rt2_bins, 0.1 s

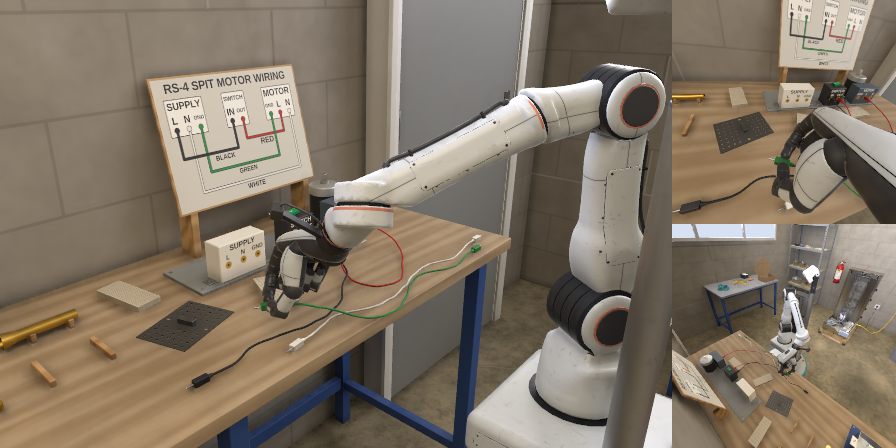R 474 373 911, 22 37 -90, 84 -54 -1, 0, tips 25 52 154, 27 80 157, 9 64 89, -14 61 79, -31 59 72. Base. Camera -216 930 1407, 64 -68 -36, -73 -68 -1

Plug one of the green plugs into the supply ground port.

0 133 124 131 129 128 113 255 128 128 128 128 128 128 128 128 128 128 128 128 128 128 128 128 128 128
